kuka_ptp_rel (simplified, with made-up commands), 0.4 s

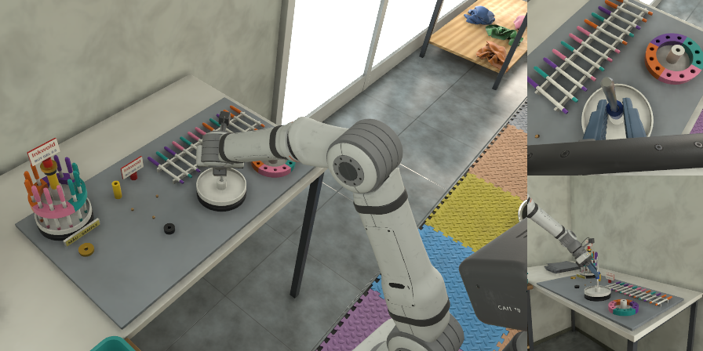R joints -10 27 99 -53 38 88, 699 1 131, 49 -42 -76, -64 -77 1, 19. Torso joints 341. Base. Camera -59 576 1033, 51 -49 -70, -64 -76 6

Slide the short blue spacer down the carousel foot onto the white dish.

PTP_REL {A1 0.02, A2 2.99, A3 1.76, A4 -5.39, A5 -2.65, A6 6.68}
GRIP(15.3)
